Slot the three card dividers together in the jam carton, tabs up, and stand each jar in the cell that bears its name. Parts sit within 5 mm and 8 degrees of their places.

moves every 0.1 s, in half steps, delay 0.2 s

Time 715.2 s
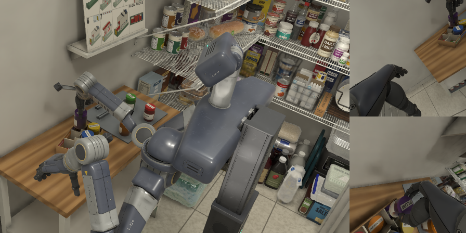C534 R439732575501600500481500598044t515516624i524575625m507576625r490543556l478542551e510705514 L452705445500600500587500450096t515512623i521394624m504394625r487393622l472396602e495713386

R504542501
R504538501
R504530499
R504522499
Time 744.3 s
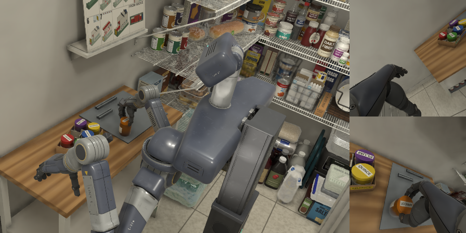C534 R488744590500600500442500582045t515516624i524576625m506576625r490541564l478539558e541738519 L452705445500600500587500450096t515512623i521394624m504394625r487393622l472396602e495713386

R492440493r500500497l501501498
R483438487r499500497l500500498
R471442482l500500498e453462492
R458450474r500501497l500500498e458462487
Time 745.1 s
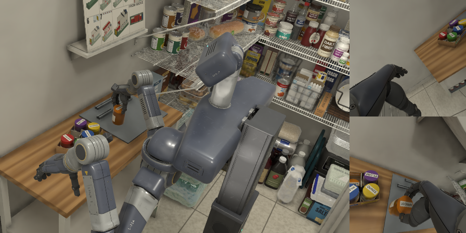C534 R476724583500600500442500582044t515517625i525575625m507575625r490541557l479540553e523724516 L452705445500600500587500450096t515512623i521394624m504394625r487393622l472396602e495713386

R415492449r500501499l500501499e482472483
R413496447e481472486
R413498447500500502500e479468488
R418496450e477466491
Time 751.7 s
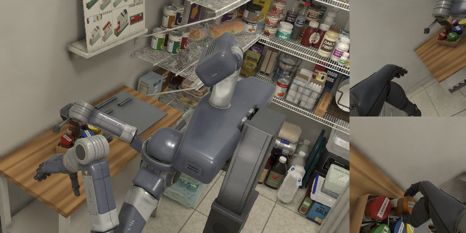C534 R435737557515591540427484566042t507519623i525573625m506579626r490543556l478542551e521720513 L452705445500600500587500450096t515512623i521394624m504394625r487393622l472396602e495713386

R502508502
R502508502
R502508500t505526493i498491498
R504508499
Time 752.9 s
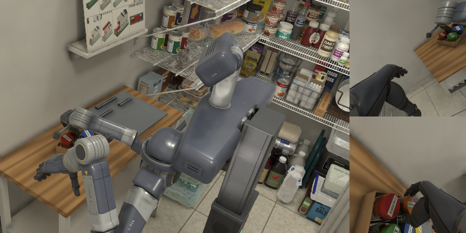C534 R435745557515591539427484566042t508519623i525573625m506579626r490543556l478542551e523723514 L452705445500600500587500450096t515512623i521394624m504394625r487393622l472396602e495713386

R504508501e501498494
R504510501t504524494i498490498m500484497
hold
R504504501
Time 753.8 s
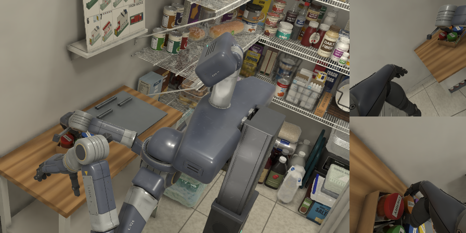C534 R435747557516591539427484566042t508520623i525574625m506580627r490543556l478542551e523722513 L452705445500600500587500450096t515512623i521394624m504394625r487393622l472396602e495713386

R504498499
hold
R502498502500500500500
hold
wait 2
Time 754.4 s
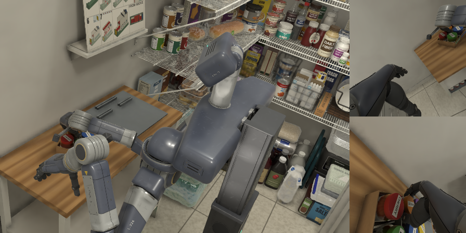C534 R435747558516591539427484566042t508520623i525574625m506580627r490543556l478542551e523722513 L452705445500600500587500450096t515512623i521394624m504394625r487393622l472396602e495713386

Rt503516497i498493499m500489498
R504502501t501504500i500498500m500497500
Rt500499500i500501500m500501500
R506504501t500498500i500502500m500502500
Rt500496500i500504500m500503500
Rt500495500m500503500
Rt500494500i500503499
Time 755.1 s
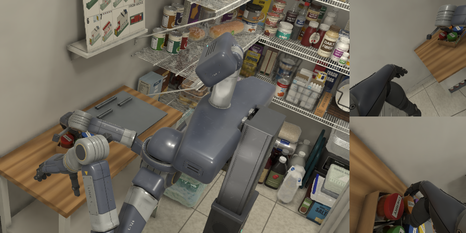C534 R435747557516591539427484566045t507519623i526576626m506582627r490543556l478542551e523722513 L452705444500600500587500450096t515512623i521394624m504394625r487393622l472396602e495713386

Rt500493500m500500499
Rt501492501i500501500m500497500
R505502503t501491501
hold
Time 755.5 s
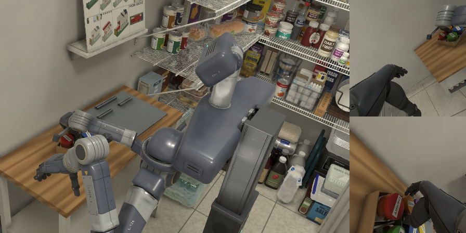C534 R435747558516591539427484566048t507519623i526580625m506584627r490543556l478542551e523722513 L452705445500600500587500450096t515512623i521394624m504394625r487393622l472396602e495713386

Rt500490500
R504498501
R504482501t500490500
R506464501t499490500
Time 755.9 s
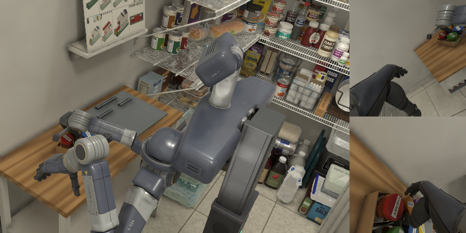C534 R435747558516591539427484566049t508517623i526580625m506582627r490543556l478542551e523722513 L452705445500600500587500450096t515512623i521394624m504394625r487393622l472396602e495713386

R506450501498500502500
R506440501495500503500t502501500i499500500m500499499r500499502l500499501
R510426506487500505500t504506501m500498499r500500504l501498505
R517418511483502508500t505506501r500499504l500498504
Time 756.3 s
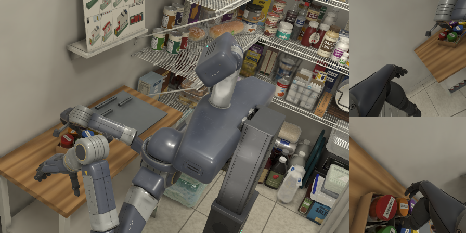C534 R435740558515591539427484566059t508507623i526580625m506582627r490543556l478542551e522721513 L452705445500600500587500450096t515512623i521394624m504394625r487393622l472396602e495713386

R526422517481502508500t504504501i499499500r500498506l501498504
R537434521481502506500t503502500l501499504e486478491
R547446529483502506500t502501500m500499499r500500503l501499504
R558460532481502508500r500500502l500500503
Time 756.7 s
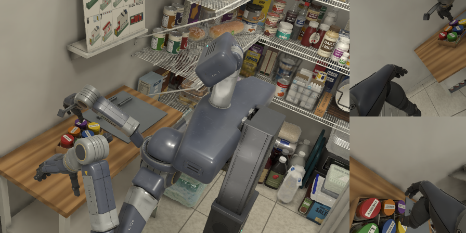C534 R439723560510596527428489569052t513513624i524580625m506580626r490541562l478539556e518715511 L452705445500600500587500450096t515512623i521394624m504394625r487393622l472396602e495713386

R575476545479502509500r500500502
R587488551477502509500
R587494551479502509500
R577498545483502506500
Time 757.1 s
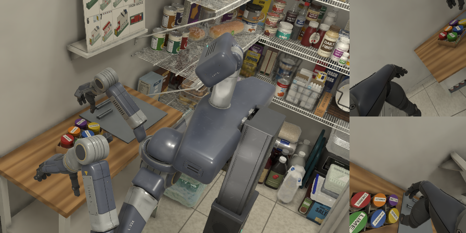C534 R450716566505599514429494571050t515514624i524579625m506579625r490541565l478539559e518715511 L452705444500600500587500450096t515512623i521394624m504394625r487393622l472396602e494713386

R558500532489502504500e498500509
R537500521494500501500
R518500508
hold
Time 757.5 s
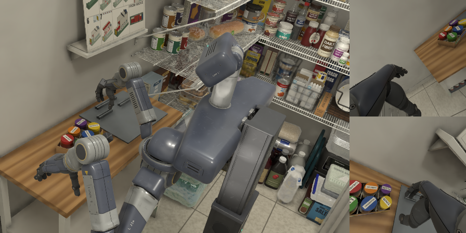C534 R466715575500600501430499572050t515514624i524579625m506579625r490541566l478539559e518717514 L452705445500600500587500450096t515512623i521394624m504394625r487393622l472396602e495713386

hold
R502498502
hold
hold
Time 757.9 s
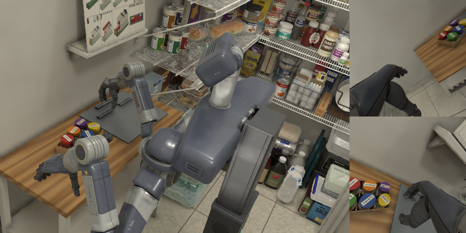C534 R467715576500600500430500572050t515514624i524579625m506579625r490541566l478539559e518717514 L452705444500600500587500450096t515512623i521394624m504394625r487393622l472396602e495713386

hold
hold
hold
hold
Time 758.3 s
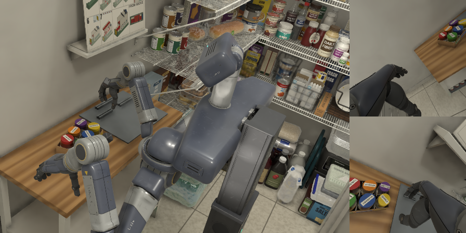C534 R468715576500600500430500572050t515514624i524579625m506579625r490541566l478539559e518717514 L452705445500600500587500450096t515512623i521394624m504394625r487393622l472396602e495713386

hold
hold
hold
hold
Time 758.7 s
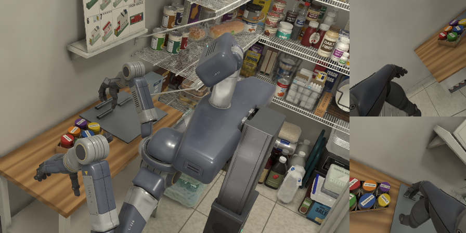C534 R467715576500600500430500572050t515514624i524579625m506579625r490541566l478539559e518717514 L452705445500600500587500450096t515512623i521394624m504394625r487393622l472396602e495713386

done
